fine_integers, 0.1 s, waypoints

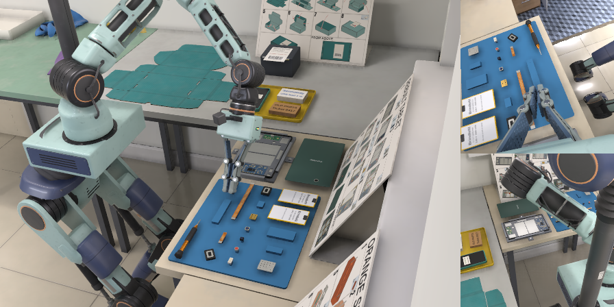R 445 -20 829, -4 -50 -86, -100 8 0, 3. Base. Camera 889 -959 1642, -35 75 -57, 93 37 -8
44533,-2043,82869,18418,-19877,4992,335,0,0,0

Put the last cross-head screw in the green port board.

45873,9893,83120,18242,-19878,4979,496,0,28,2
